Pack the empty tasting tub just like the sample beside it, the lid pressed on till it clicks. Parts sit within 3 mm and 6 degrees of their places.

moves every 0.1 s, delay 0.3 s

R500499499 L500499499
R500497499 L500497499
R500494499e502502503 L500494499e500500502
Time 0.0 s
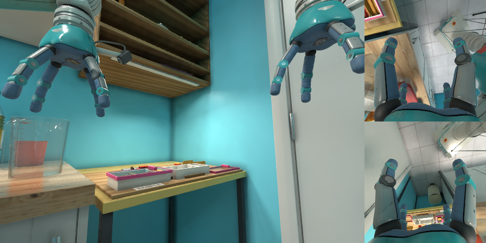C493 R558475316500600501404500528126t500427623i572500623m500572623r428500623e600434259 L452482320500600500596500472126t500573623i573500623m500427623r427500623e385442295 E516492

R499490499e503502505 L500490499e499498504
R499486499e503499505 L499487499e499495504
R499483499e502494504 L499483499e500490503
R500479498e502490504 L499479499e500486503
R500475498e501487503 L500475499501500500500e501483502
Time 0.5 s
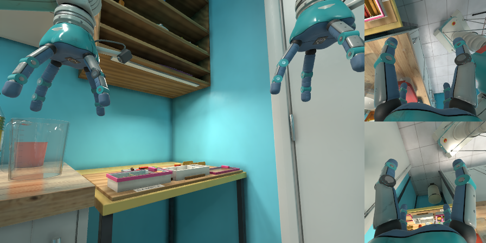C493 R558474316500600501404500528126t500427623i572500623m500572623r428500623e601436260 L453482320500600500596500472126t500573623i573500623m500427623r427500623e385444296 E516492

R500473499e499486503 L500473499e501483502
R499473500e498485503 L500473499e502483502
R499475500e499485502 L499475499e502483502
R500477499e500484501 L500477499e501482501
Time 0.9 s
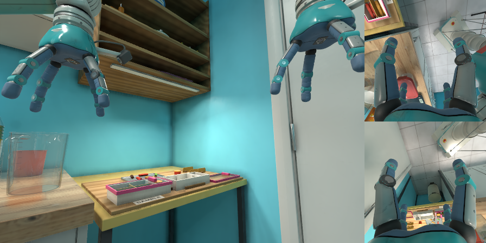C493 R558474315500600501404500528126t500427623i572500623m500572623r428500623e602441262 L452482320500600501596500472126t500573623i573500623m500427623r427500623e385446297 E516492

R500478499e500484501 L500478499e501482501
R500478499e500484501 L500478499e501482501
R500477499e500484501 L499477499e501482501
R500477499e499483501 L500477499e501482502
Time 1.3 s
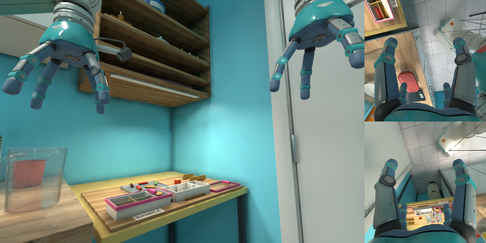C493 R558473316500600500404500528126t500427623i572500623m500572623r428500623e601443263 L453481320500600501596500472126t500573623i573500623m500427623r427500623e386448298 E516492

R499477499e500483501 L500478499e501482501
R499478499e500483501 L499478499e501482501
R500478499e500483501 L499478499e501482501
R500477499e500483501 L500477499e501481501
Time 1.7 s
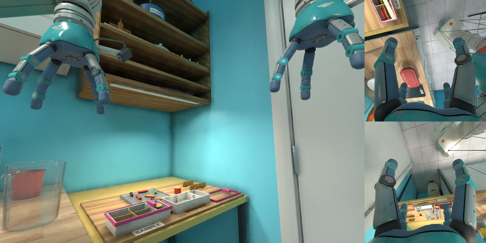C493 R558473316500600500404500528126t500427623i572500623m500572623r428500623e600445263 L453481320500600501596500472126t500573623i573500623m500427623r427500623e386450299 E516492

R500478499e500483501 L500478499e501481502
R500478500e500482501 L500477499e501481502
R499476500e499481501 L500476499e501480502
R499475499e499482502 L500476499e501480502
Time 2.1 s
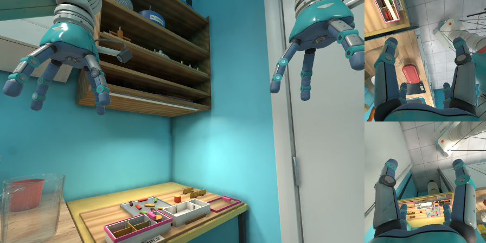C493 R558473316500600500404500528126t500427623i572500623m500572623r428500623e600447264 L453482320500600501596500472126t500573623i573500623m500427623r427500623e387451299 E516492

R500476498e500482501 L500476499e501480502
R500477499e500482501 L499477499e501481502
R500477499e500482501 L499477499e501481502
R499476499e499482502 L500476499e501480502
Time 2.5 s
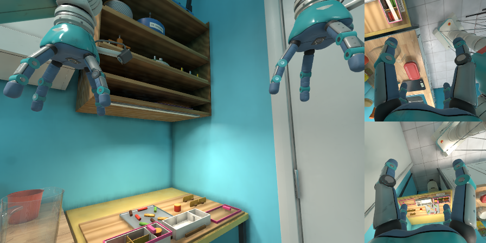C493 R558474316500600500404500528126t500427623i572500623m500572623r428500623e600449265 L453482320500600501596500472126t500573623i573500623m500427623r427500623e387453300 E516492

R500475499e499482502 L500476499e502480502
R500477499e500482502 L500477499e501481502
R500478499e500483502 L500477499e501482502
R499477499e500483502 L499478499e501482502
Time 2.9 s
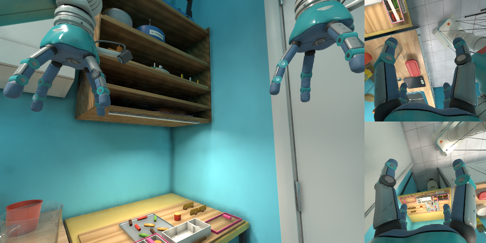C493 R558474316500600500404500528126t500427623i572500623m500572623r428500623e599451266 L453482320500600501596500472126t500573623i573500623m500427623r427500623e387454301 E516492

R500476499e499482502 L499476499e502482503
R500477499e500482501 L500477499e502482503
R500479499e501481500 L500479499e502483503
R500482499e502481500 L499482499e500485502
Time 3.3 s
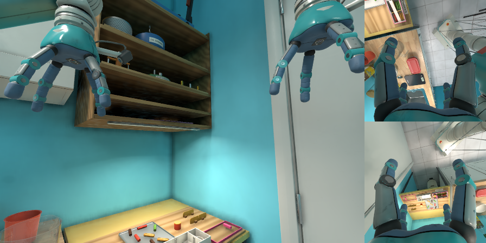C493 R558474316500600500404500528126t500427623i572500623m500572623r428500623e599453267 L453482320500600501596500472126t500573623i573500623m500427623r427500623e388456301 E516492

R499485499e502484500 L499485499e500487502
R499489499e501490500 L500489499e501493503
R500493499 L500494499e502499503
hold
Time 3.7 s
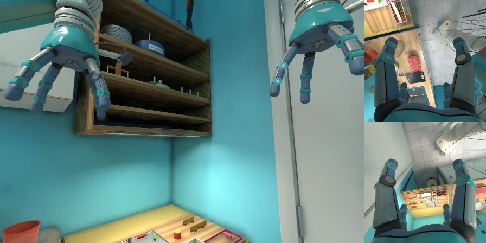C493 R558475316500600500404500528126t500427623i572500623m500572623r428500623e599454267 L453483320500600501596500472126t500573623i573500623m500427623r427500623e388458302 E516492

hold
hold
hold
E504506
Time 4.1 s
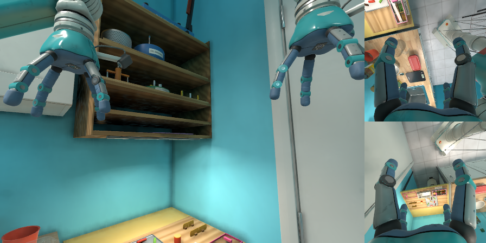C493 R558476316500600500404500528126t500427623i572500623m500572623r428500623e600455267 L453484320500600501596500472126t500573623i573500623m500427623r427500623e388460303 E516492

E519527
E542559
E566593
E585620
E593632
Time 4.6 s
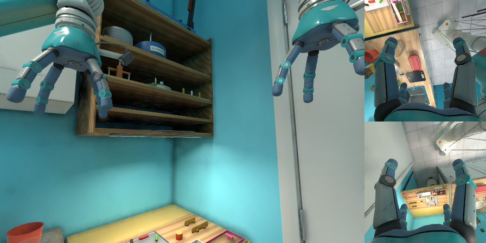C495 R560476315500600500405500530126t500427623i572500623m500572623r428500623e600454265 L455484321500600501595500470126t500573623i573500623m500427623r427500623e390459305 E517494

E591628
E577609
L499498499500500501500 E553576
hold
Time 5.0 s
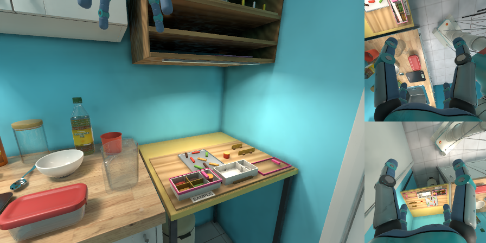C520 R583467291500600500419500558126t500427623i572500623m500572623r428500623e606445231 L484475330500600501581500442126t500573623i573500623m500427623r427500623e418451335 E535520

L499498499500500500500
hold
hold
L499499499
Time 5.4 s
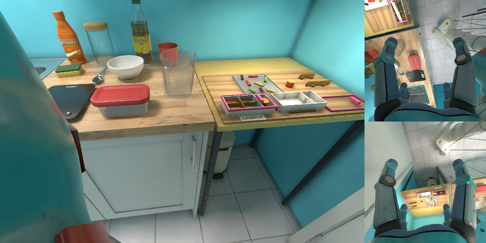C542 R596459269500600500437500578126t500427623i572500623m500572623r428500623e602438205 L512467332500600501563501422126t500573623i573500623m500427623r427500623e449443355 E551542

hold
hold
R499510499e503502495
R499522499e505503490
R499535499e506503487
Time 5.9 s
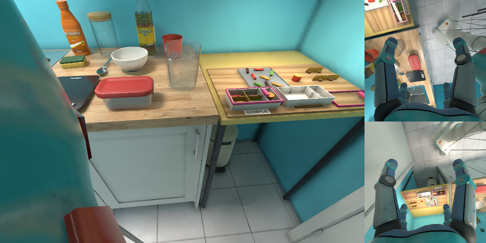C543 R597459268500600500438500578126t500427623i572500623m500572623r428500623e602437204 L513467332500600501562501422126t500573623i573500623m500427623r427500623e451443356 E552543

R499543499e506502486
R499546499e507508489
R499542499
R499533499
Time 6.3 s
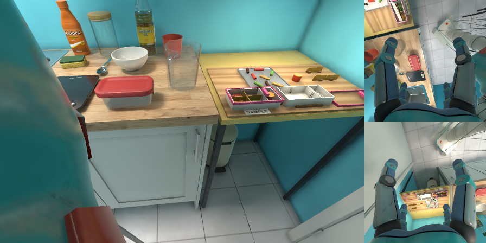C543 R597470268500600500438500578126t500427623i572500623m500572623r428500623e604438201 L513467332500600501562501422126t500573623i573500623m500427623r427500623e451443356 E552543

R499521499
R499509500
hold
R499499499
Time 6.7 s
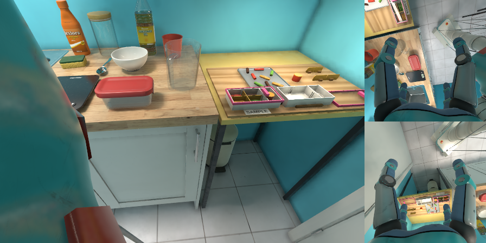C543 R597487268500600500438500578126t500427623i572500623m500572623r428500623e606443198 L513467332500600501562500422126t500573623i573500623m500427623r427500623e451443356 E552543

hold
hold
R499499500
R497501502501500502500
R496505504502500504500
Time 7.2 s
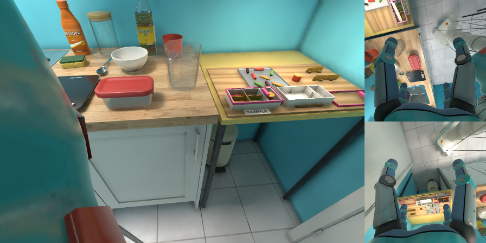C543 R597489268500600500438500578126t500427623i572500623m500572623r428500623e607445198 L513467332500600501562501422126t500573623i573500623m500427623r427500623e451443356 E552543

R495509506503500505500
R494513508504500506500e504519501
R492516509505501508500e504522503
R491519511506501511500e504526502
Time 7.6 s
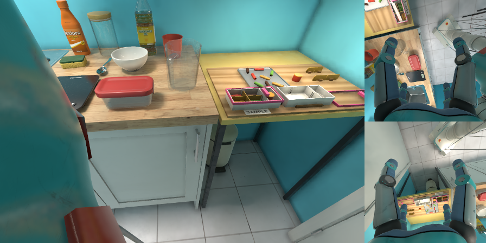C543 R596491270497600502438496578126t500427623i572500623m500572623r428500623e607446198 L513467332500600501562500422126t500573623i573500623m500427623r427500623e451443356 E552543

R490521513506502513500e503529502
R488523514507503514500e503536500
R488524514508504515500e502539498
R488526515509505516500e500542498
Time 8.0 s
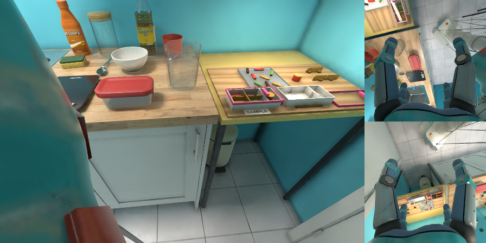C543 R592499275483598510440482578126t500427623i572500623m500572623r428500623e609455199 L513467332500600501562501422126t500573623i573500623m500427623r427500623e451443356 E552543

R489527515510507517500e498546496
R490527515510509519500e496547493
R492527514510510520500e493548491
R494528513510512520500e489551489
